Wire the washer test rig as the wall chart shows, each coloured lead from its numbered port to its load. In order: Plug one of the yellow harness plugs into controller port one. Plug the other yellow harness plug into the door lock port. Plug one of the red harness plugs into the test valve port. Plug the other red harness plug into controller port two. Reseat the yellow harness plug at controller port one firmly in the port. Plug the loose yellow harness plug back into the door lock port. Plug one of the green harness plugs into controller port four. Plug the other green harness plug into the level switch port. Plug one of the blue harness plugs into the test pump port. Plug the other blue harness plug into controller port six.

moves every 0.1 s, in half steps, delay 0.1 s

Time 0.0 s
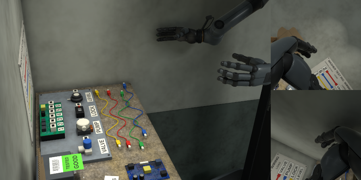C530 R537630607420495441440513579096t517487622i529606624m506607625r482607621e656579641 L575607482415493551551504586096t517513622i529394624m506393625r482393621e709590502

hold
B502500504
B506500515
B512500531
R496500495 L498502497 B517501546
B521501557
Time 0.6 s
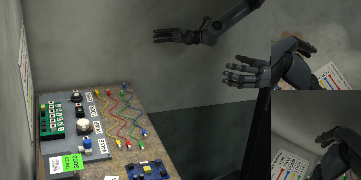C530 R531629595425495434434513574096t517487622i529606623m506607625r482607621e646579638 L579607474411492544544504590096t517513622i529394624m506393625r482393621e711590504

L498502494 B525502564
R499500496 B527502568
B528502570
B527502568
B525502564
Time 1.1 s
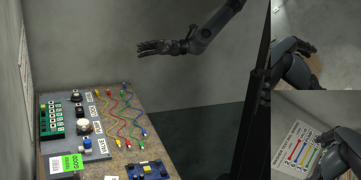C530 R516630552445495417417513554096t517487622i529606623m506607625r482607621e617579625 L594607448402493519519504598096t517513622i529394624m506393625r482393621e714590513

R501500502 B522501555
B518501544
B513501532
B508500518
R502498506 L501498504 B505500505
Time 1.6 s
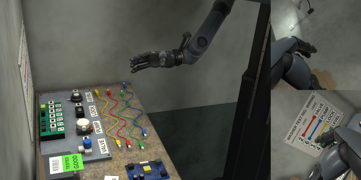C530 R513630526458495409410513541096t517487622i529606623m506607625r482607621e601579614 L606607435400493504504504600096t517513622i529394623m506393625r482393621e715590517

R501500507 B512500499
B527500499
B541500500
B550500500
B555500500
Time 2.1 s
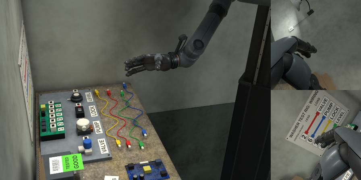C530 R505630513458495409410513541096t517487622i529606623m506607625r482607621e593579600 L598607422400492504504504600096t517513622i529394623m506393625r482393621e706590503

B556500500
L502498506 B553500500
B545500500
B533500500
B519500500
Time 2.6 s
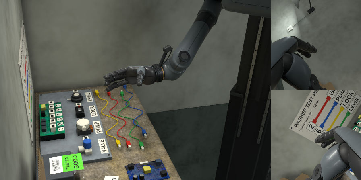C530 R491630489458495409410513541096t517487622i529606623m506607625r482607621e579579577 L584607397400493504504504600096t517513622i529394623m506393625r482393621e693590480

B506500497
B501500489
B501500477
R501498504 L500498503 B503500463
B504500451
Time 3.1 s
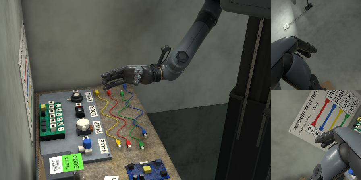C530 R490629496452495412413513547096t517487622i529606623m506607625r482607621e582579577 L577606399401492511510504599096t517513622i529394623m506393625r482393621e690590473

B505500441
L495502497 B506500434
R501500504 B506500429
L502498506 B506500426
B507500425
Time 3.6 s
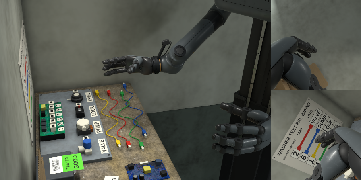C530 R488630524432495427427513567096t517487622i529606623m506607625r482607621e598579579 L547607408407492535535504594096t517513622i529394623m506393625r482393621e675591452

B507500427
B506500431
B506500439
B505500449
B504500460
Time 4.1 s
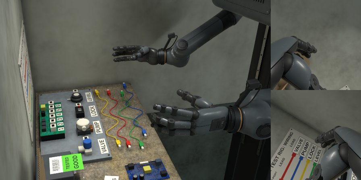C530 R492630551416495446446513583096t517487622i529606623m506607625r482607621e613579577 L521607424418492557557504582096t517513622i529394623m506393625r482393621e657591435

B502500472
R500498497 B501500486
L503500498
hold
hold
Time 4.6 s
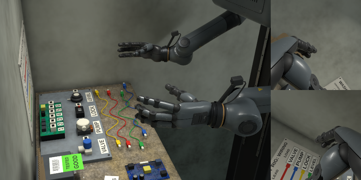C530 R495630557413495451450513586096t517487622i529606623m506607625r482607621e617579576 L517607428421492561561504579096t517513622i529394623m506393625r482393621e653590432

hold
hold
hold
Rm500493500r500499500
Rm500467495r502480501
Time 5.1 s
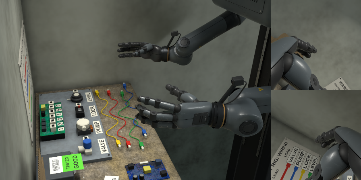C530 R494630556413495450450513586096t517487622i529606623m506606625r482607621e616579576 L517607428421493561561504579096t517513622i529394623m506393625r482393621e653590432

Rm500444474r504448488
Ri500499500m500447458r505437459
Rm500469460r503455448
Rm500490476r501482458
Rm500497491r500498481
